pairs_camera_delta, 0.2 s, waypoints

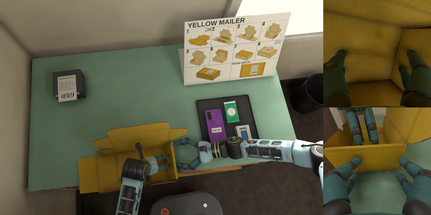R 74 194 1062, -93 19 31, -8 -94 33, 69, tips 19 -37 132, 19 49 131, -19 49 131, -19 -48 131. L -35 233 1052, 22 16 96, 93 -34 -16, 112, tips 19 65 132, 19 -66 131, -19 -75 127, -19 55 134. Base. Camera 1104, 1 -32 -95

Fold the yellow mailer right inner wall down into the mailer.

R: position x=-10 y=+14 z=-21 rotation rx=+1.1 ry=-0.5 rz=-4.6 grip=+8 thumb thumb_x=+0 thumb_y=-10 thumb_z=+1 index index_x=+0 index_y=+0 index_z=+0 middle middle_x=+0 middle_y=+0 middle_z=+0 ring ring_x=+0 ring_y=+0 ring_z=+0 | L: position x=+7 y=+3 z=+7 rotation rx=-0.4 ry=-0.7 rz=+0.7 thumb thumb_x=-2 thumb_y=+5 thumb_z=-3 index index_x=+0 index_y=-2 index_z=+0 middle middle_x=+0 middle_y=+16 middle_z=+6 ring ring_x=+0 ring_y=+27 ring_z=-12 | base forward=+0 left=+0 turn_left=+0.0
